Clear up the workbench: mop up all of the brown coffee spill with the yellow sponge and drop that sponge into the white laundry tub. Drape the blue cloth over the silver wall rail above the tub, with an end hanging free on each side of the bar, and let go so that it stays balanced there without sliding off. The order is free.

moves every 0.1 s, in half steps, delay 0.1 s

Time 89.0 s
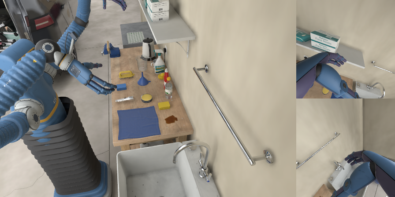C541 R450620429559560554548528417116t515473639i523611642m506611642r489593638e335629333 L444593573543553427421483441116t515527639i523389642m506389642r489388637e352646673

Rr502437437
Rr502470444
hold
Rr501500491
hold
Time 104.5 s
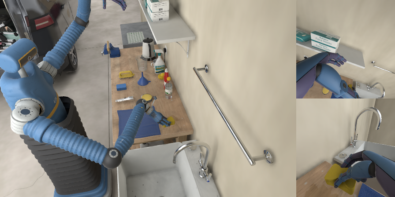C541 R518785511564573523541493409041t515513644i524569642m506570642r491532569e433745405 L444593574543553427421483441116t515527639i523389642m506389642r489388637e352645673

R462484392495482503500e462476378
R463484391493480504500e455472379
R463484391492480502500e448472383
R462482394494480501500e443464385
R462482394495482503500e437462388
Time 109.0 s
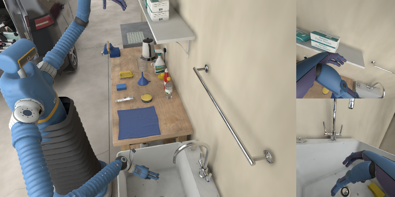C541 R489815429550579536572485433078t515495642i523588643m506587642r491531571e381729334 L444593573543553427421483441116t515527639i523389642m506389642r489388637e352646673

Rt500483498i493519500m499453463
Rt500483497i493518499m501457449
Rt500487497
Rm501492476
Rm500499490
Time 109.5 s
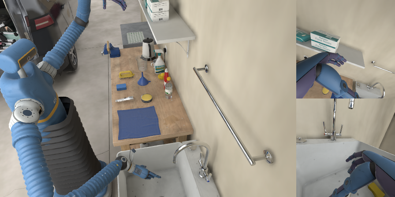C541 R489815429550579536572485433083t515474639i515610642m506535587r491531571e381729334 L444593573543553427421483441116t515527639i523389642m506389642r489389637e352646673

Rm500499494
hold
hold
hold
hold
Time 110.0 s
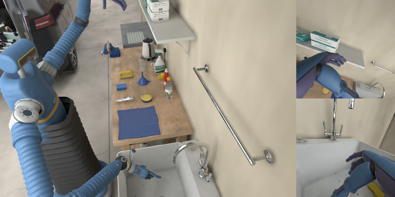C541 R489815429550579536572485433084t515473639i515610642m506534581r491531571e381729334 L444593573543553427421483441116t515527639i523389642m506389642r489389637e352646673

R497476508
R497454517
R498426528
R499408534e512478501
R497396539e517472503
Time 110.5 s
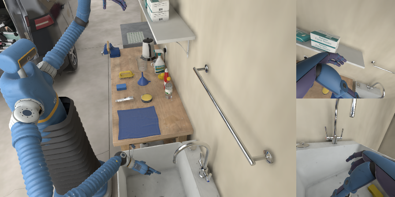C541 R489802434550579536572485432084t515473639i515610642m506534581r491531571e382725333 L444593573543553427421483441116t515527639i523389642m506389642r489389637e352646673

R497394544
R497402553500498500500
R497412566501498502500t500506502i499497500
R497434584504496503500t500510502i499494500e555502538
R498456599504496504500t500512502i500491500e568512551
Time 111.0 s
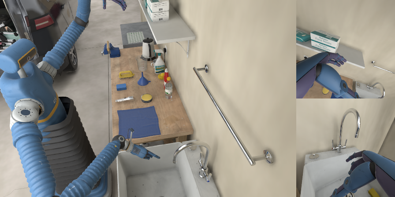C541 R489780449549579537573486433077t515478640i515607642m506534581r491531571e390722337 L444593573543553427421483441116t515527639i523389642m506389642r489389637e352646673

R497484606504496504500t500510504i500490500e571528561
R499502610506496504500t500511501i500489500e572534567
R499510610507494505500t500512500i500489500e567538572
R496512609505494506500t500511498i500489500e566534574
R495512607505496506500t500506499i500490500e563534578
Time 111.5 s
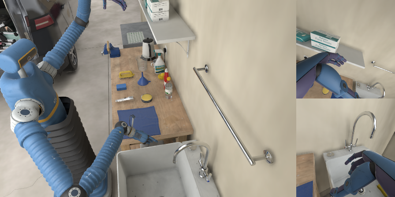C541 R488780478543579543577493436050t515497642i515590642m506534581r491531571e407730354 L444593573543553427421483441116t515527639i523389642m506389642r489389637e352646673

R497514606507496505500i500489500e558534581
R497512602507496505500i500489500e552532577
R499510592504496504500t500497502i500498500e545528572
R497508571504496503500t500495501i500497500m500500498r500501499e533522557
R496502547t500491499m500500499
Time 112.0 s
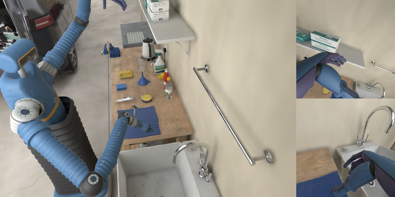C541 R488784503538579548579499439047t515495645i515580642m506534581r491531571e420737372 L444593574543553427421483441116t515527639i523389642m506389642r489388637e352646673

R497500521503498501500t500498496i500495500
Rt500503498i500496500m500500501r500500501
Rt500508499
Rt500511501
Rt500510502
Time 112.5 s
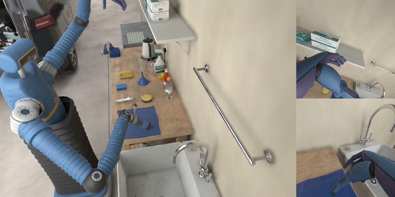C541 R488784506537579549579500439039t515500643i515574642m506534580r491532571e421738375 L444593574543553427421483441116t515527639i523389642m506389642r489389637e352645673

Rt500501500i500499500
Rt500503501i500495500m500500498r500500498
R497498495t500501500i500500501m501500500r500499500
Rt500505500i500501500
Rm500500501r500500501
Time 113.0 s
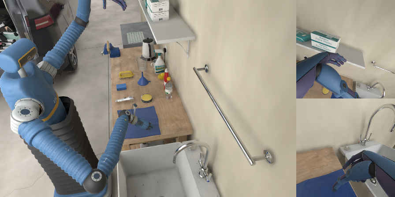C541 R488784505537579549579500439035t516504643i515573643m507535580r491531571e421738374 L444593574543553427421483441116t515527639i523389642m506389642r489389637e352645673

R499496498t499500500i500500499
Rt499502500i500501500
hold
R501508502i500501500
R505526511
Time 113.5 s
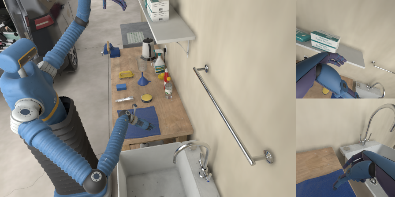C541 R488785506537579549579500439032t516508644i515574642m506535580r491532571e421738374 L444593574543553427421483441116t515527639i523389642m506389642r489389637e352645673

R510546520e508526530
R514558524e511528535
R513556522499502498500
R508544512
R500530504500500500500
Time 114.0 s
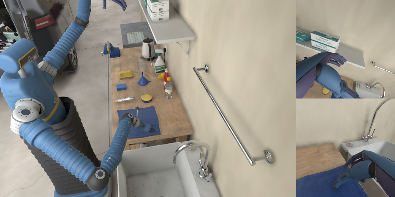C541 R491799511538579548579500439032t516508644i515574642m506535580r491532571e422745381 L444593574543553427421483441116t515527639i523389642m506389642r489388637e352646672

R499522498
R498514496
R498506496
hold
hold
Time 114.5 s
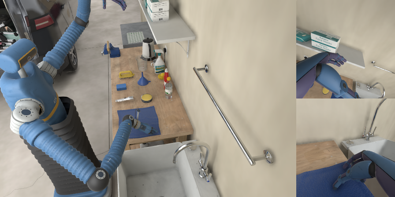C541 R491802511538579549579500439032t516508644i515574642m506535580r491532571e421747381 L444593574543553427421483441116t515527639i523389642m506389642r489388637e352646673

R499500498
R499502498t498501500
Rt498502500
hold
hold
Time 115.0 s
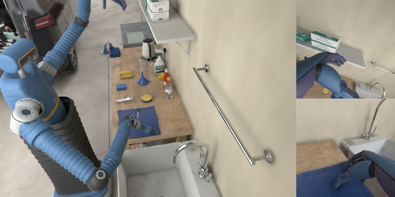C541 R491802511537579549579500439032t516508644i515574642m506535580r491532571e421747382 L444593574543553427421483441116t515527639i523389642m506389642r489388637e352646673

Rt498504500i500497500
Rt499505500i500496500
hold
Rt499505500i500496500
Rt498505500i500496500
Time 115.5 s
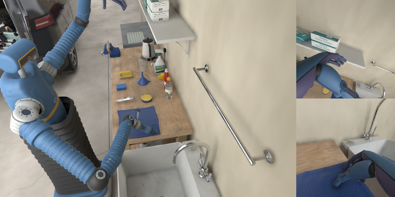C541 R491803511537579549579500439026t517511644i515570642m506535580r491532571e421747382 L444593574543553427421483441116t515527639i523389642m506389642r489388637e352646673

Rt498505500i500496500
Rt498505500i500496500
Rt498505500i500496500
Rt498505500i500496500
Rt498505500i500496500
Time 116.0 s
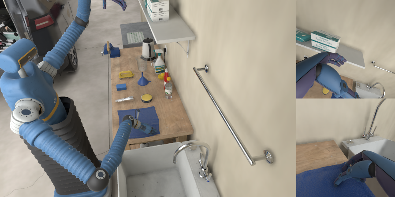C541 R491803511537579549579500439019t517515644i515564642m506535580r491532571e421747382 L444593574543553427421483441116t515527639i523389642m506389642r489388637e352646673

Rt498505500i500496500
Rt498505500i500496500
Rt498505500i500496500
Rt498505500i500496500
Ri499496500
